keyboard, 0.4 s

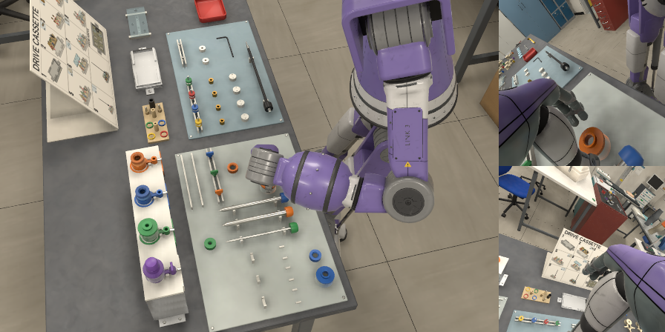R -59 661 953, 0 100 0, -99 0 11, 96, tips 15 -12 123, 21 106 124, 4 106 125, -13 107 122. L 50 1092 727, 0 100 0, -2 0 -100, 49, tips 16 -15 124, 24 -79 125, 6 -79 125, -10 -40 66. Base. Camera 1141, 0 82 57, 100 0 0

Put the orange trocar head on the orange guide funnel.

L> f19 s1
